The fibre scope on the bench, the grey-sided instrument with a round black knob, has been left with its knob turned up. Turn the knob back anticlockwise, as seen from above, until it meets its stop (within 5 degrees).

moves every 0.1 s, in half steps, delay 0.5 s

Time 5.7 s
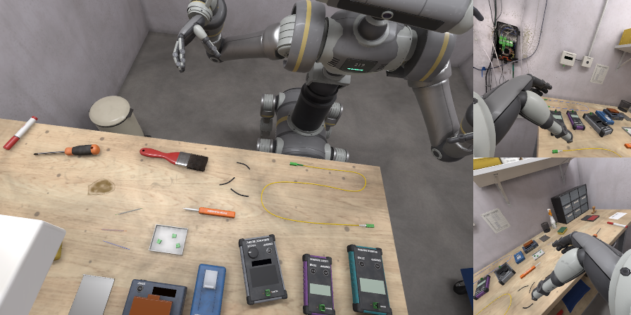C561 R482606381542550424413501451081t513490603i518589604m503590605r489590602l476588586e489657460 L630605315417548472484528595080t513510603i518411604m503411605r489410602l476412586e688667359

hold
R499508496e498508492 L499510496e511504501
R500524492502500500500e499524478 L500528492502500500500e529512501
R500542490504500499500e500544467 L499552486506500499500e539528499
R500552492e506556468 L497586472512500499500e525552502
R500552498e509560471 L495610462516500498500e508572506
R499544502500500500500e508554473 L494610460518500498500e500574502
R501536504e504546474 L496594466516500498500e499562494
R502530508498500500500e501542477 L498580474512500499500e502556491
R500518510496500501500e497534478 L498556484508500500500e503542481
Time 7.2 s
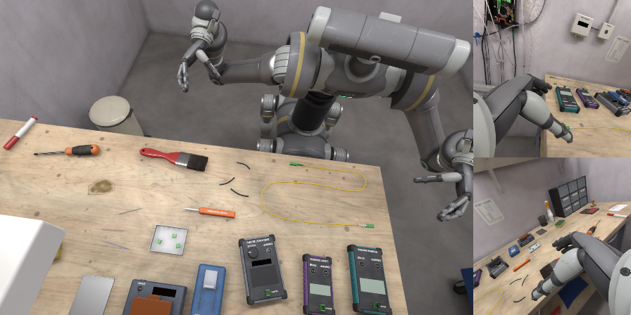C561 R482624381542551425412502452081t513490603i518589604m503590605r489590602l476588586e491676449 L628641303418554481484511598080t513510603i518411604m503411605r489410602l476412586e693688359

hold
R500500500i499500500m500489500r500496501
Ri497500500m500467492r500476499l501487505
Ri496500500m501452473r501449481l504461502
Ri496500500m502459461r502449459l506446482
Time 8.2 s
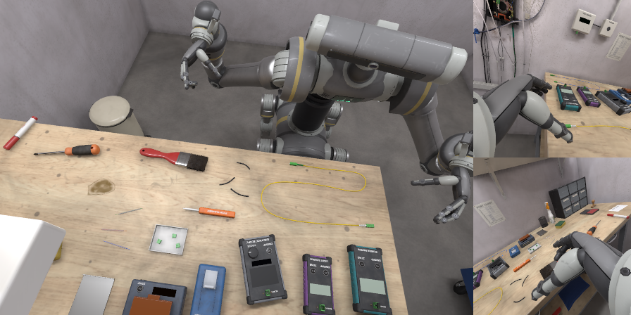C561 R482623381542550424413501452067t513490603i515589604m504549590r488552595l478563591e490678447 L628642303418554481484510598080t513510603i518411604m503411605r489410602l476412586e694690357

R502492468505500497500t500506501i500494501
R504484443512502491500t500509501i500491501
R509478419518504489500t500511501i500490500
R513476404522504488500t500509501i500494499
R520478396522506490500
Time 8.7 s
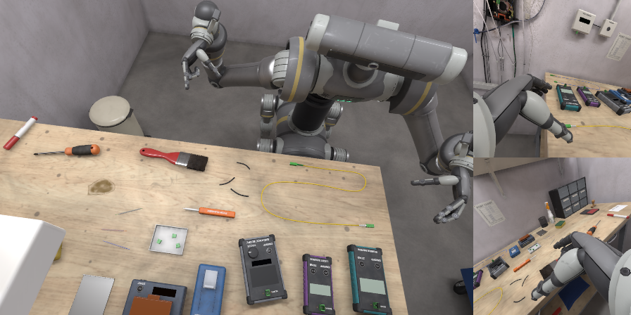C561 R482623381542550424412501452060t513490603i513588604m505537563r492534556l482533552e490678447 L628642303418554481484510598080t513510603i518411604m503411605r489410602l476412586e694690357

R524482397523510492500t500505499i500496499
R530488398523514492500t500507499i500497500
R535494399523514494500t500508499i500496500
R537500400524516498500t500498500
R539506402525518500500t500510499i501485498m500500498r500500498l501501499
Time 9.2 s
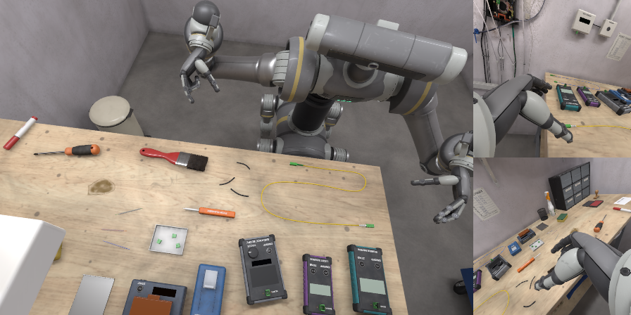C561 R485618362545557432412515455040t513502606i513574606m505537562r492534556l482532550e479663443 L628642303418554481484511598080t513510603i518411604m503411605r489410602l476412586e694690357

R544512405523520502500t500501500i500499500m499500500r500500499l501500500
R545520406522520505500t500509499i500493499m500500499
R545526408520522507500t500498500i499506501m500500501r500500501l500500501e515436387
R546534410517522510500i499503500e525446385
R548542412516520513500e535450392
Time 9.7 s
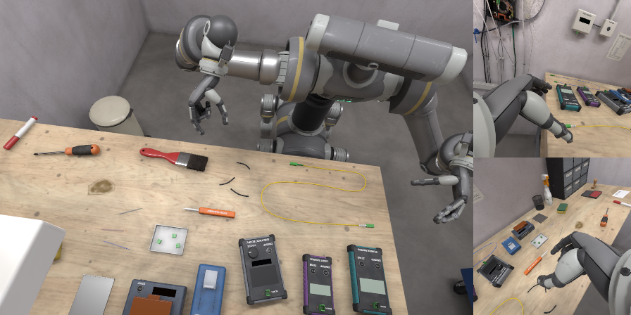C561 R493617335540570440408528471032t513508605i513569606m505537562r492534556l482532550e467636421 L628642303418554481484510598080t513510603i518411604m503411605r489410602l476412586e694690357

R547546416514520513500e544442403
R547550422510520516500e554434410
R545558423509520518500e561434415
R543562423505518519500e570440417
R538560429502516518500e571462421
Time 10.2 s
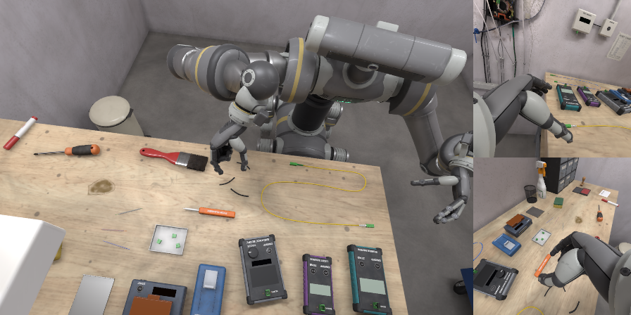C561 R505625310524583449403525495027t513512604i513567605m505537562r492534556l482533550e470616391 L628642303418554481484510598080t513510603i518411604m503411605r489410602l476412586e694691357

R531554441500514516500
R525546453501510512500 L500500500
R517530469500506508500
R509516485499502504500
R504508493
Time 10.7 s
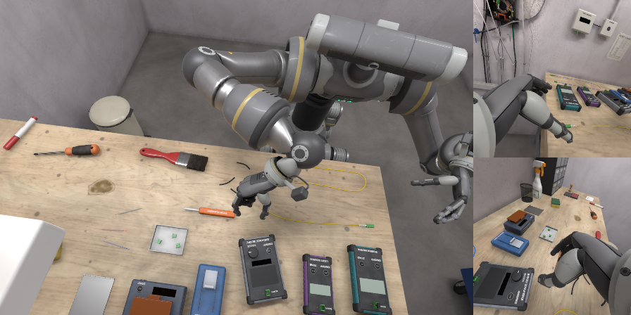C561 R517640289501589454401509515028t513511604i512567605m505537562r492534556l482533550e485600367 L628642303418554481484510598080t513510603i518411604m503411605r489410602l476412586e694690358

hold
hold
L500500500
hold
hold
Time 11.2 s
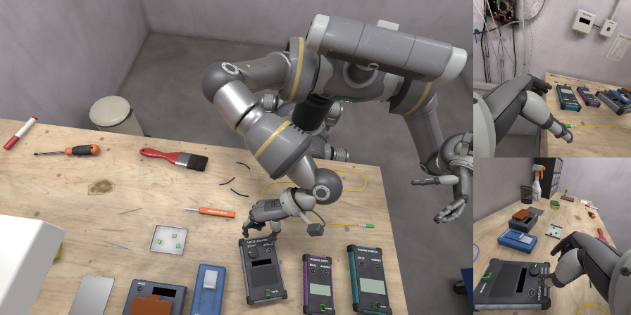C561 R521649280490588454402500521028t513511604i512567605m505537562r492534556l482533550e497599353 L628642303418554481484511598080t513510603i518411604m503411605r489410602l476412586e694690357

R496516493t500503500i501497500
R492532485t500506500i501495500
R491542482500502502500i500495500
R491540482i500496500
R494532485t501516497i501485497m500500498r500500498l500500498
R495524489t499500500i500499500m500500501r499500500l500499500e500516492
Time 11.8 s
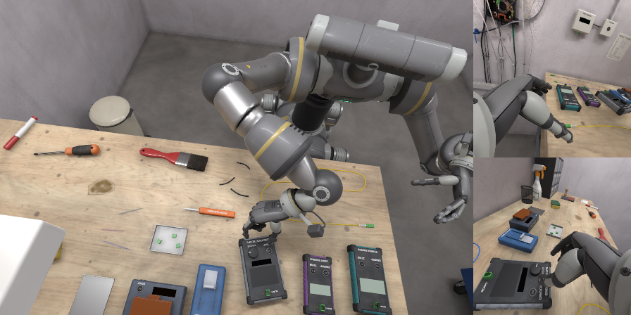C561 R521649279490588454402500521028t513511604i512567605m505537562r492534556l482533550e497599353 L628642303418554481484510598080t513510603i518411604m503411605r489410602l476412586e694690357

R498516492m500500501r499500500l500500501e499514494
R499510494t499493501m500500501r500500501l500500501
Rt499495501
hold
Rt500499500
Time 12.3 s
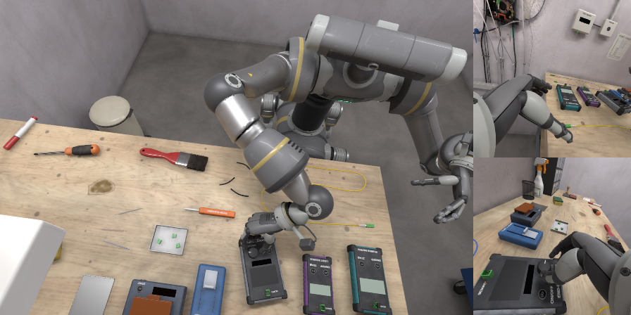C561 R519659275489588454402499522011t513523604i513556604m505537561r492534555l482533549e499603349 L628642303418554481484510598080t513510603i518411604m503411605r489410602l476412586e694690357

Rt501501500
R500502500t501504500i500499500
R500502500500498500500t501506500i500495500
R500500500500496500500t500506500
Rt500505500i500495500
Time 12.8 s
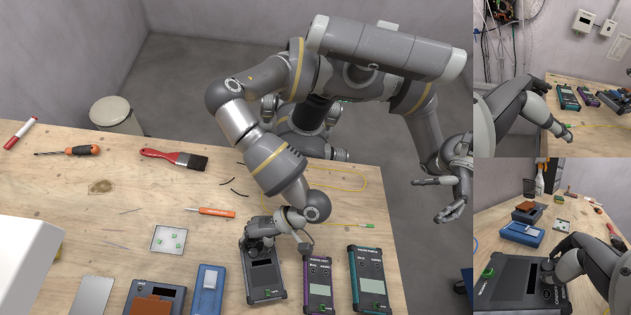C561 R519660274489588454402500522020t512516605i513561605m505537562r492534556l482533550e499605348 L628642303418554481484510598080t513510603i518411604m503411605r489410602l476412586e694690357

R500500500500498500500t499500500i500495500
Ri500495500
R498500500500498500500t500504499i500497499
Rt501512497i501493498m500500499r500500498l500500499
R500500500500496500500t502518495i502488496m500500497l501500498
R500500500500490500500t502518495i502487496r500500497
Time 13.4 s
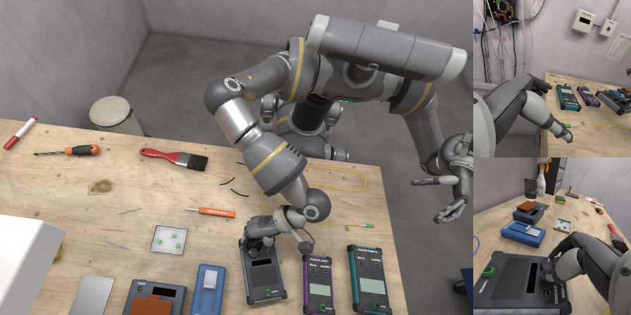C561 R519661274490588454402500520013t513521605i513557605m505536562r492534556l482533550e498605348 L628642303418554481484510598080t513510603i518411604m503411605r489410602l476412586e694690357

R498500500500482500500t501517495i502486495m500500497l501501498
R498500500500472500500m500500497r500500498l501500498
R496500501500466498500r500500498
R496498501498464499500m500500497r500500498l500500498
R498498500498464500500e465510533
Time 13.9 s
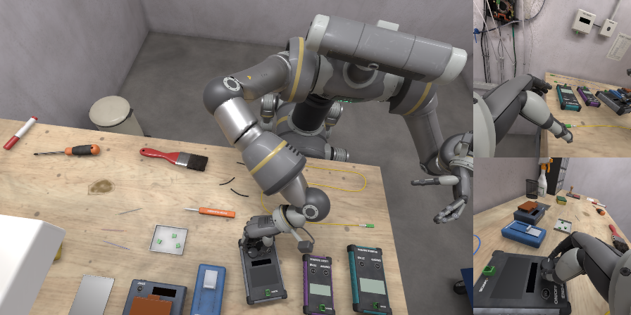C561 R519661274491588454402499518011t513522605i513555605m505537561r492534554l482533549e498605349 L628642303418554481484510598080t513510603i518411604m503411605r489410602l476412586e694690357

R498500500500462500500i502486496m500500497r500500498l500500498
R498500499500462500500
R498498499500464500500
R498500499500464500500m500501498r500501498l500501499
R498500499500462500500
